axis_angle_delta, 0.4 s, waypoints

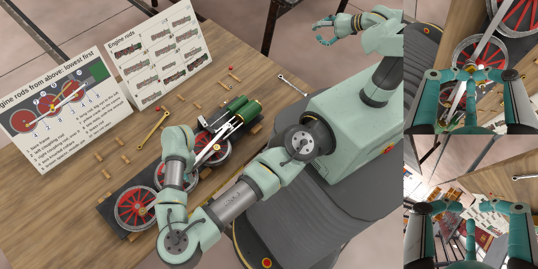R 468 -312 212, 74 35 -57, -53 83 -16, 34, tips 0 -25 133, 22 13 133, -21 12 133. L 249 442 102, 6 -2 -100, 34 94 1, 7, tips 0 12 132, 10 -5 132, -10 -6 132. Base. Camera -188 623 1071, 46 -28 -84, -52 -85 0

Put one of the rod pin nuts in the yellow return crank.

right position: 0.0 0.0 0.0; gripper: 3.4; thumb: 0.0 0.1 0.0; index: 0.0 0.0 0.0; middle: 0.0 0.0 0.0
left position: 0.0 0.0 -0.1; rotation: 0.07 -0.03 -1.00 59.7; gripper: 0.0; thumb: 0.0 -0.5 -0.3; index: -0.7 0.3 -0.5; middle: 0.6 0.5 -0.5
base: 0.0 0.0 0.0
